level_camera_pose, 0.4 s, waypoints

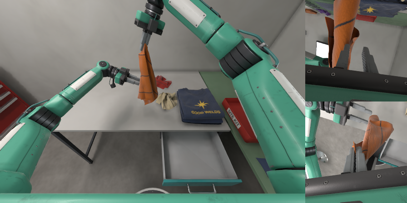R -45 188 527, -35 93 -13, 86 38 33, 2. L -86 389 555, 94 30 -16, 17 0 99, 27. Base. Head 0 45. Camera 1468, 0 71 70, 100 0 0
R489547382465593487586538533002 L479597389594530484517500599027 B500500500 E500500

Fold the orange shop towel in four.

R489547382465593487586538534000 L480598388
